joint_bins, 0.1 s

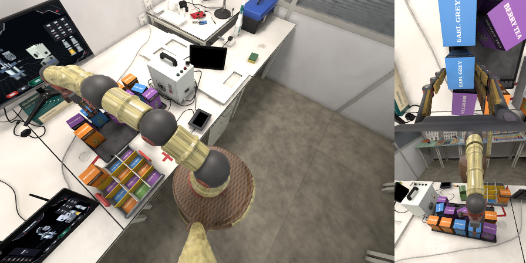R joints -1 60 12 40 0 67 -83, 855 18 151, 0 1 -100, -99 10 0, 74. Torso joints 234. Base. Camera 16 138 955, 23 -38 -89, -85 -53 1

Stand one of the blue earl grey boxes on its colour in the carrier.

128 128 128 128 128 128 128 143 128 128 128 128
